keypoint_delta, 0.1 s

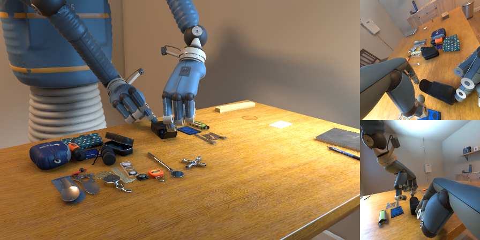R -98 379 1216, 66 64 -39, -13 -41 -90, 0, tips 37 70 129, 32 74 198, 10 70 120, -18 65 107. L -4 366 1110, 4 100 7, 30 -8 95, 26, tips 29 -39 176, 30 -112 177, 11 -70 119, -19 -65 106. Camera 404, 0 29 96, 100 -1 0

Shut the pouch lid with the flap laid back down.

R501501498500499499500499500t500501500i499505502m500500500r500500500 L490506521499500499501500508t500500500i500502501m500500499r500500500
